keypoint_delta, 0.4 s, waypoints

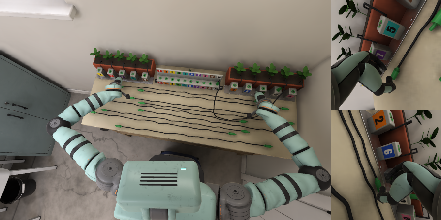R 427 919 304, 37 92 6, -8 -4 100, 10, tips 14 23 91, 14 56 92, 5 37 62. L -387 914 429, -37 93 7, -9 3 -99, 10, tips 15 -23 90, 14 -56 92, 5 -37 62. Base. Camera 940, -10 96 28, 99 10 0

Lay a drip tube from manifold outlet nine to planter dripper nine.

R500519502500501498501501498t500499500i500500500m500500500 L502523505500500489496500498t500500500i500500500m500500500
